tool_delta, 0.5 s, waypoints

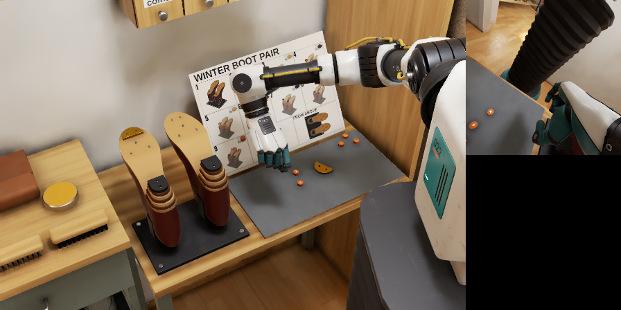R 58 1023 1066, 0 100 -1, 46 -1 -89, 26, tips 16 19 106, 17 75 108, 7 43 74, -10 40 66, -21 39 60. Base. Camera 1912, -3 68 73, 100 4 0

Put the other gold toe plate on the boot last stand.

R609473584500500575499t500500500i500500500m500500500r500500500l500500500 B500500500
